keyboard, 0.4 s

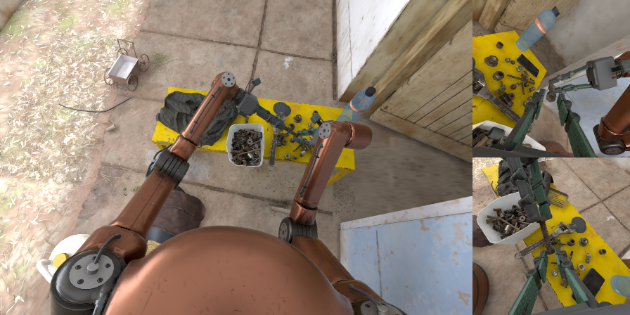R 258 809 404, -31 85 42, 48 -24 84, 20. L 170 780 446, 83 43 -35, 0 -63 -78, 31. Camera 1422, 0 93 36, 100 0 0

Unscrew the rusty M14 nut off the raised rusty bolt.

R> x19 L> d1 s1 i35 e18 l15
